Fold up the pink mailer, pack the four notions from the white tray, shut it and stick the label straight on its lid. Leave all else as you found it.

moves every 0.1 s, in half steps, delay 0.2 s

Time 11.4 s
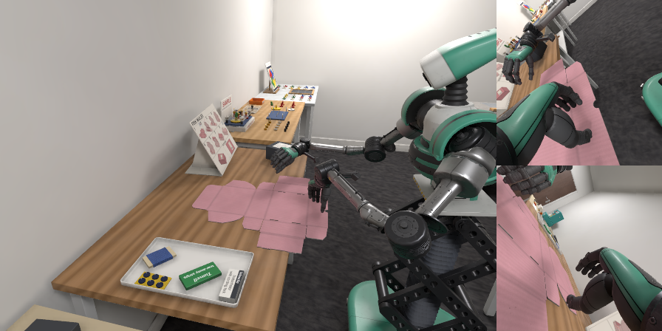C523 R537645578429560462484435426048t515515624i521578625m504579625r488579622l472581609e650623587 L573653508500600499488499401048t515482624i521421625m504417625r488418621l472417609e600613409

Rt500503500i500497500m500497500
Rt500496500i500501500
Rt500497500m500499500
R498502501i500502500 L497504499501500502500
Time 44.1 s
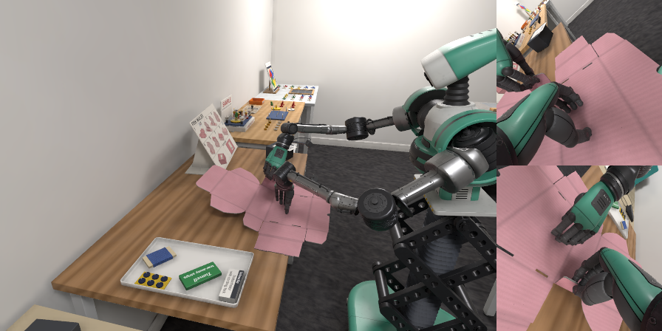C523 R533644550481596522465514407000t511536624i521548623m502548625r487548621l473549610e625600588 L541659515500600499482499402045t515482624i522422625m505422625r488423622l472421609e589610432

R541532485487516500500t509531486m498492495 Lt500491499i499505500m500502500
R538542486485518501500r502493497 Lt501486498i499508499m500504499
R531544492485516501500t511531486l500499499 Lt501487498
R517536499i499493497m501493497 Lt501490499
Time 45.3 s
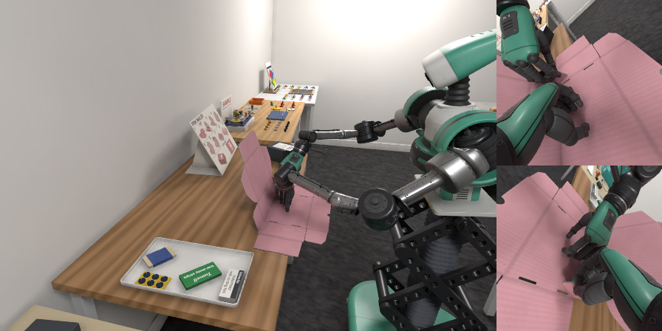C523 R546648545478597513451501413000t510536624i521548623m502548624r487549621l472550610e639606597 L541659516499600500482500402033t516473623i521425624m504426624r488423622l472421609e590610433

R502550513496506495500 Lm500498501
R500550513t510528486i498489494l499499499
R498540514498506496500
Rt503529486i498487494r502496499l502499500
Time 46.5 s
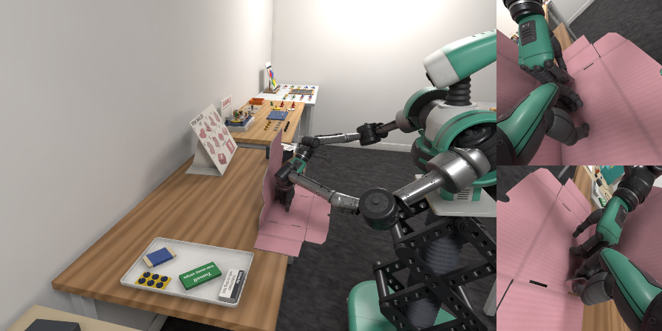C523 R548654544478597512448499415000t515538623i521551624m505550625r488550622l472549609e642609597 L541659516499600500483500402033t516473623i521425624m504426624r488423622l472421609e590610433

Rt503521491m500493497
hold
R495544513r501498499 L494548487
R495546513
hold
R497544512
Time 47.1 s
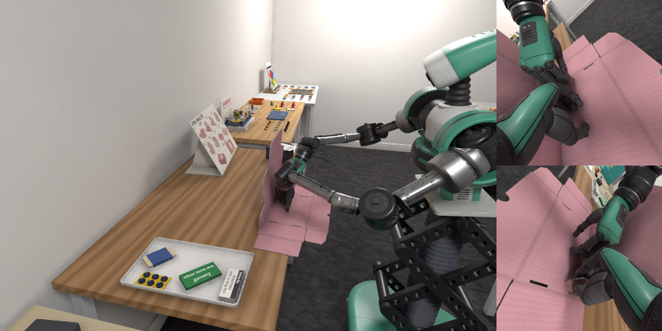C523 R548655544478597512448499415000t514538623i520550624m505550625r487550621l472549609e642609596 L541659516499600500483500402033t516473623i521425624m504426624r488423622l472421609e589610433

R497542512t503520492i500492497r500498499
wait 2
R497542512501502493500t504527488i499488494m500492496
R497544512506502493500t504528487i499487494m500491496r500497499
R496544511511502490500
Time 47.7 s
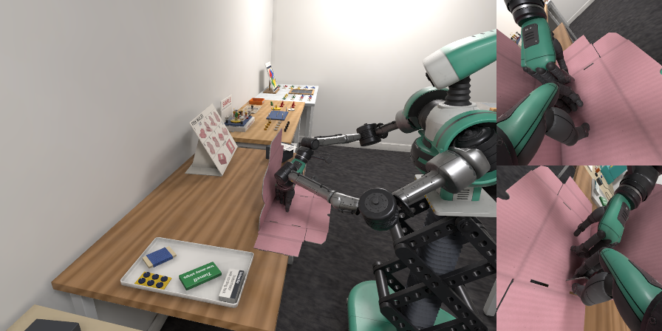C523 R548656544478597512448499415000t514538623i521551624m505550625r488550621l472549609e642609596 L541659516499600500483500402033t516473623i521425624m504426624r488423622l472421609e589610433

R495544509518502487500
R495546509523502487500
R495546509524502486500
R497544508523500487500
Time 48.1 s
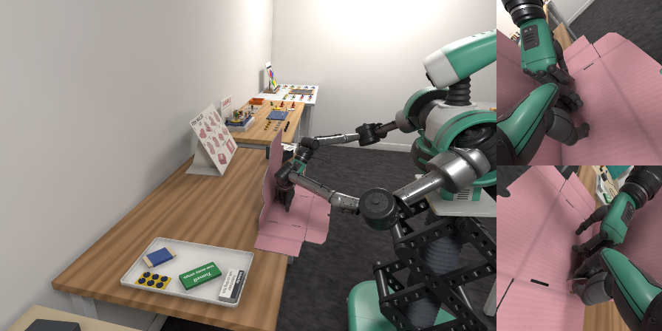C523 R548656544481596520447508415000t514538623i521550624m504550625r487550621l472549609e638608594 L541659516499600500483500402033t516473623i521425624m504426624r488423622l472421609e590610433

R495544509521500488500
R496544511515500489500
R497542512507502492500
hold
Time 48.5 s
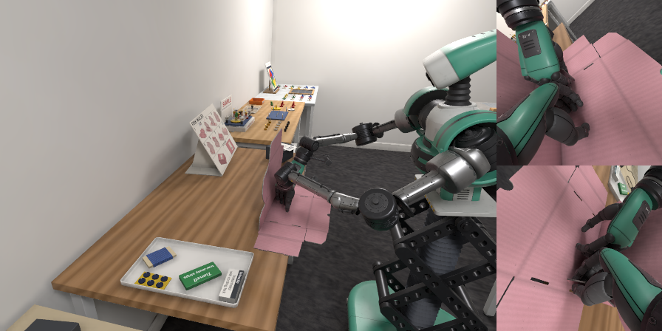C523 R548656543485593534448522418000t514537623i521549623m504549624r488548620l473548609e634607591 L541659516499600500483500402033t516473623i521425624m504426624r488423622l472421609e589610433

hold
R498542514t504528487i499490495m500493497r501499500
R498544514t503524490i499492496m500495497
Rt503521492i499493497m500496498
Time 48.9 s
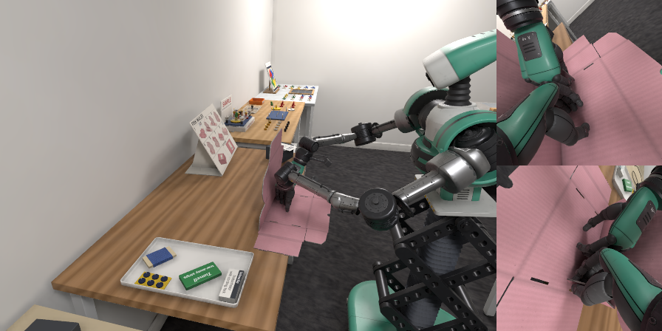C523 R548656543486592535447523418000t514537623i521549623m504548624r488548620l473548609e633607591 L541659516499600500483500402033t516473623i521425624m504426624r488423622l472421609e590610433

R498544514t503520493i500495498
R498544514t503518494i500496499m501497500r499500500
R500538513t503517494
R500540513t502517494i500496499m501498500
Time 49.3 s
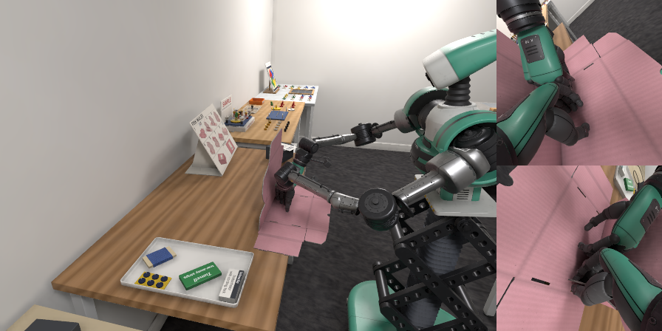C523 R547658543486592536448524418000t515536624i520549623m504548623r489547620l473548609e633607591 L541659516499600500483500402033t516473623i522425624m504426624r488423622l472421609e590610433

R500540513t502516495i500496499
R501542511t502515495
R502542513
Rt502515495i500497499
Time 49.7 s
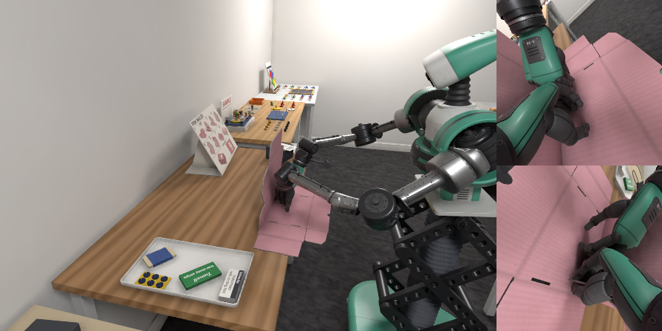C523 R547658543486593535447523418000t515536624i520549623m504548624r487548621l473548609e634608591 L541659516499600500483500402033t516473623i522424624m504426625r488423622l472421609e590610433

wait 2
R502542513t503523491i500493497m500496498r501499500
R502544513t504531486i499489495m500494497r501498499
R502546513t504531485
Ri500489495m501494497
Rt505531485
hold
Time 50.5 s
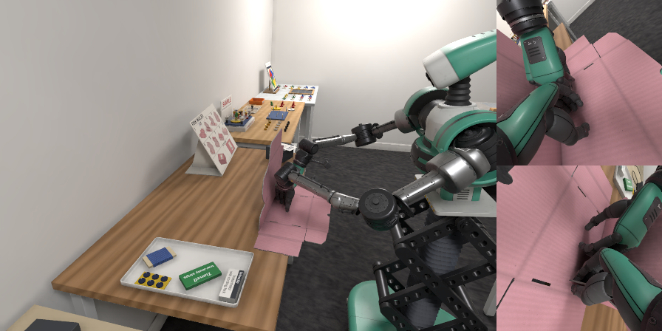C523 R547659543485593535447522418000t514536624i519548623m504548623r488547620l473548609e634608591 L541659516499600500483500402033t516473623i522424624m504426625r488423622l472421609e590610433

hold
Ri496491496
hold
R503546512503498492500 L495540485493498499500
R503546512 L494506465497492499500
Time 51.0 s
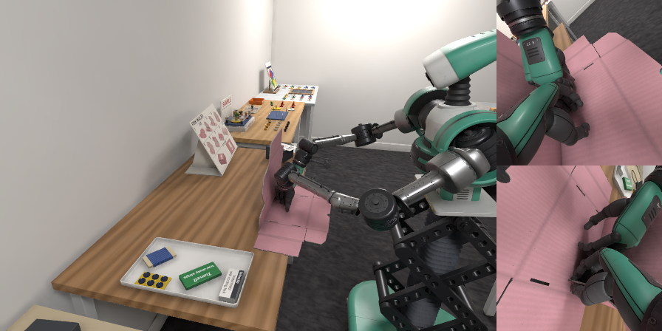C523 R547659543486593535447522418000t516536624i522548623m505548623r488547620l473548609e634608591 L541659516499600500483500402033t516473623i522424624m504426625r488423622l472421609e590610433

L491470440502486499500
L486444416518472500500t500506501r500501500l500501500
L483434404531458501500
L481442396538452500500
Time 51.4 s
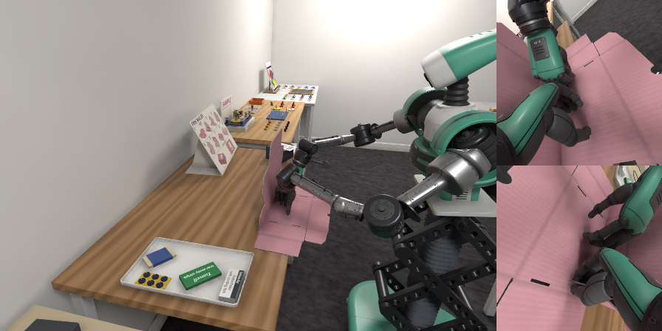C523 R547659543486593535448523418000t515535624i521546622m505546623r488546620l473548609e634608591 L540653506498600505493505400042t515481624i521425625m504424625r488423622l472421609e593611420

R504542514 L476446398538452502500m500501500e574488381
L469454411534456502500
L458460429529462501500
L447476463520476499500
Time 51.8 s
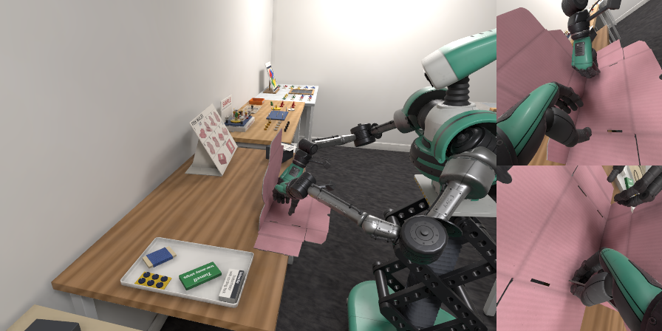C523 R547659543486592535448524418000t515535624i521547622m505547623r488546620l473548609e634608591 L537642489492596526521528406042t515482625i521425625m504424625r488424622l472422609e603611401

R503544516 L440490491
L438500510
L439500511
L458502509
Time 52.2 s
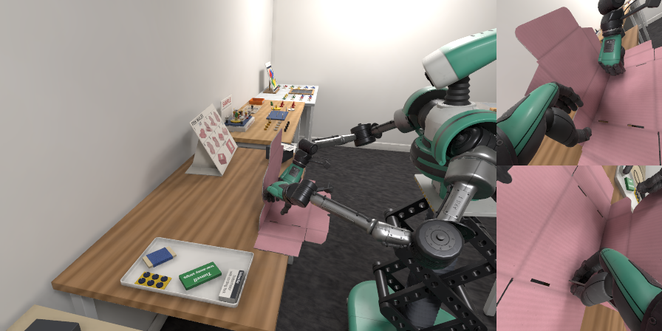C523 R547659543486593535448523418000t515535624i521546622m505546623r488546620l473548609e634608591 L527636482487592536533538414042t515482625i521425625m504425625r488424622l472422609e608610396

L478504500
R504544514 L483514468r499499500
L474528435
L462550421
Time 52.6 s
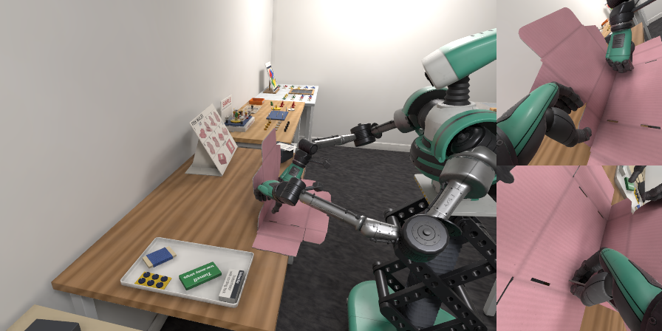C523 R547659543486593535448523418000t515535624i521547622m505546623r488546620l473548609e634608591 L521636481487592536533538414042t515482625i521425625m504425625r488425621l473422609e603610401

L456566430
L447582459
L445584491
L468562531
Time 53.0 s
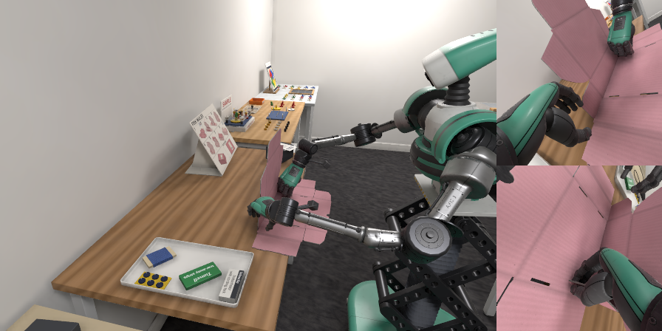C523 R547659543486592536448524418000t515535624i521547622m505546623r488546620l473548609e634608591 L513648467487592537533539414042t515482625i521425625m504425625r487424621l472422609e603611403

L501532553
L531512538498498501500
L552506511500496500500e542510449
L561506498499494498500
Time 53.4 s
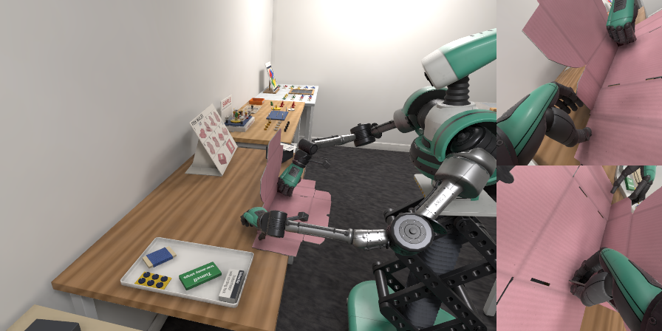C523 R547659543486593535448524418000t515534624i521546622m505546623r488546620l473548609e634608591 L511655473487592536533539414042t515482625i521425625m504425625r487424621l472422609e600613410

L564508505499494498500
L560510520496496497500
L557508535496496497500
L547504548496492495500i500501501
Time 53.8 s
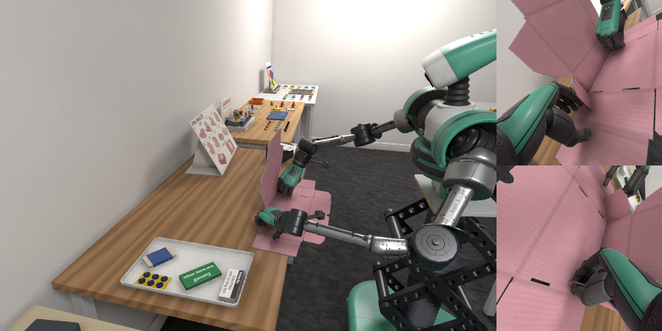C523 R547659543486592535448524418000t515534624i521546622m505546623r488546620l473548609e633608591 L525656474485593534537537415041t515480624i521424625m504425625r487424621l472422609e611615397

L540498561496486495500
R503542512 L532494571495476494500t511494500
L524488573496468495500t504497500i501497500
L513486578498464496500t500499500
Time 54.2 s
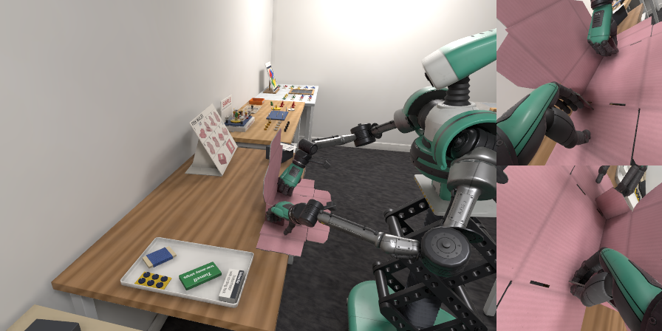C523 R547659543486592536448524418000t515534624i521545622m505546622r488546620l473548609e634608591 L533655482484594529546533418040t515483624i520431625m504425625r487424621l472422609e613614394

L500486575499464498500i502491500
L491490551500474500500
Li500499500
Li500501500m500498500
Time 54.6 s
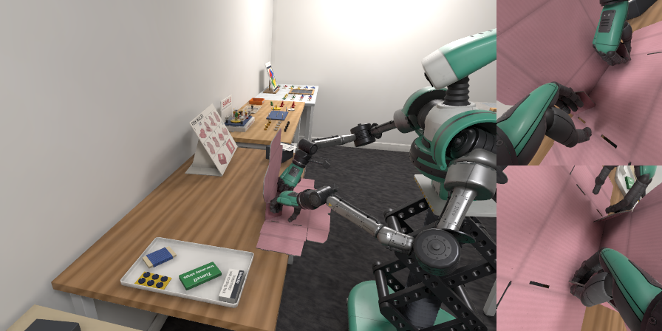C523 R547659544486592536448524418000t515534624i521545622m505546622r488546620l473548609e634608591 L535653495480595524563531429042t515482624i521424625m504426625r487424621l472422609e614619400

hold
Li500501500
hold
hold
L491506504m500498501
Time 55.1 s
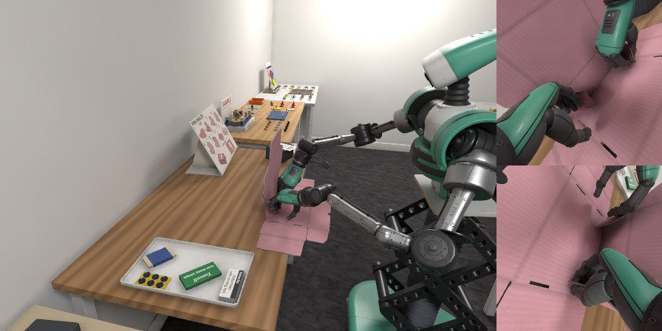C523 R547659544486592536448524418000t515534624i521545622m505546622r488546620l473548609e634608591 L535652495479595524565532431042t515482624i521425625m504426625r487424621l472422609e614621403

L489508505
hold
Lm500498500
hold
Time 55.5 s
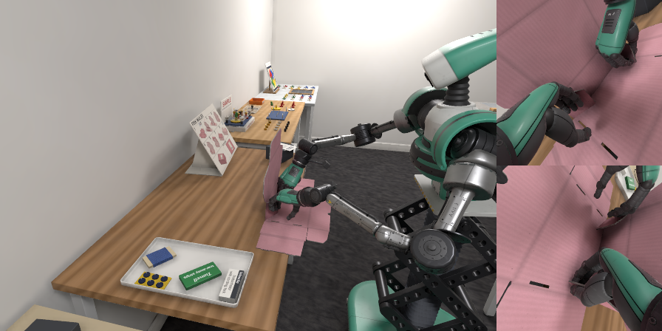C523 R547659544486592536448524418000t515534624i521545621m505546622r488546620l473548609e634608591 L534653496479595524565532431042t515482624i521425625m504424626r487424621l472422609e613621403

Lm500499500
Lm500499500
Le489486490
L495504504e474464477
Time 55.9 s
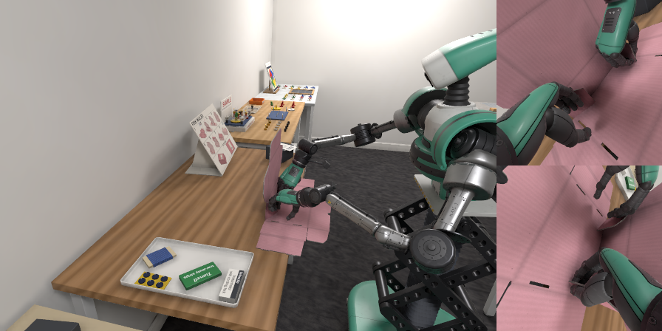C523 R547659544486592536448524418000t515534624i521545621m505546622r488546620l473548609e634608591 L534653496479595524565532431043t515482624i521425625m504424626r487424621l472422609e614621403

Lm500500499e464448471
Le463444473
L496504502e466446479
Le467448482
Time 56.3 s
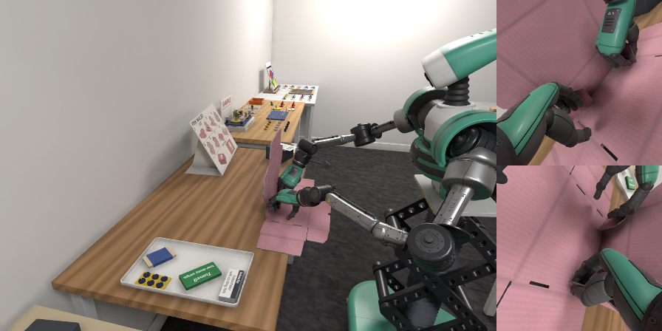C523 R547659544486592536448524418000t515534624i521545621m505546622r488546620l473548609e634608591 L534653496478595524565532431042t515482624i521425625m504425625r487424621l472422609e608613399

Lm500499501e469448486
L496504502499502498500e471450490
Le472452493
L499492494500506500500e482448484
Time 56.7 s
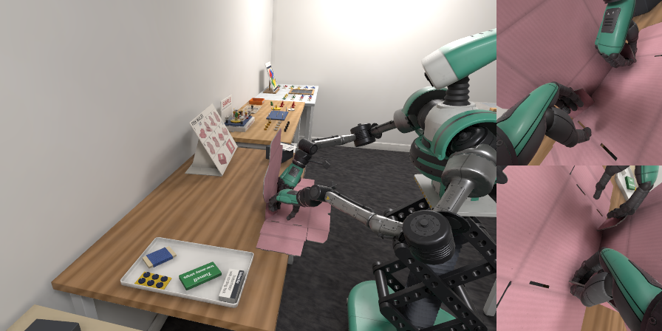C523 R547659544486592536448524418000t515534624i521545621m505546622r488546620l473548609e634608591 L534653496478595524565532431042t515482624i521425625m504425625r487424621l472422609e603605396

L505468478502518504500
L509442467504524505500m499500500
L510426464504526505500
L519436480508518507500
